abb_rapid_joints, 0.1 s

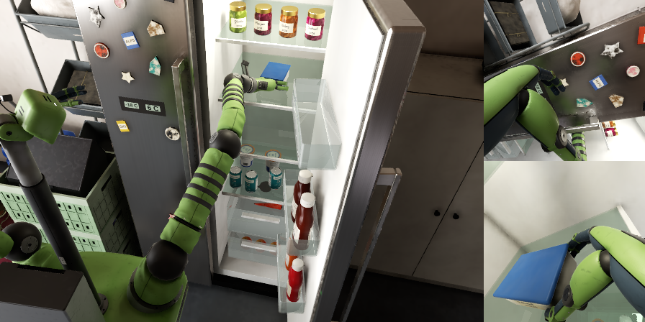R joints 12 51 27 47 73 -62 -28, 946 -471 1285, 87 -16 -47, -18 -98 0, 93, tips 15 -11 144, 23 97 144, 6 97 144. L joints -20 -38 10 138 -39 4 132, 389 96 1510, 46 -88 10, -87 -43 25, 118, tips 15 27 141, 23 -110 144, 6 -110 144. Torso joints 542. Camera -575 -543 2161, 74 10 -66, 14 -99 1
T_ROB_R: MoveAbsJ [11.9,51.4,27.1,47.1,73.4,-61.5,-27.9], vmax, fine, tool0;
T_ROB_R: g_MoveTo 93.2;
T_ROB_R: Set_thumb [15.1,-11.4,144.1];
T_ROB_R: Set_index [23.0,96.6,144.1];
T_ROB_R: Set_middle [6.2,97.0,144.0];
T_ROB_L: MoveAbsJ [-20.2,-38.4,9.6,137.9,-38.8,3.9,132.4], vmax, fine, tool0;
T_ROB_L: g_MoveTo 118.1;
T_ROB_L: Set_thumb [15.1,27.5,140.9];
T_ROB_L: Set_index [23.2,-110.2,143.8];
T_ROB_L: Set_middle [6.1,-110.3,143.7];
Set_torso [541.9];

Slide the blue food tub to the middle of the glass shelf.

T_ROB_R: MoveAbsJ [16.2,42.2,27.2,64.2,72.2,-60.4,-20.2], vmax, fine, tool0;
T_ROB_R: g_MoveTo 78.6;
T_ROB_R: Set_thumb [15.8,0.8,145.9];
T_ROB_R: Set_index [23.1,89.8,144.7];
T_ROB_R: Set_middle [6.0,92.3,143.6];
T_ROB_L: MoveAbsJ [-20.2,-38.5,9.7,137.9,-38.7,3.9,132.4], vmax, fine, tool0;
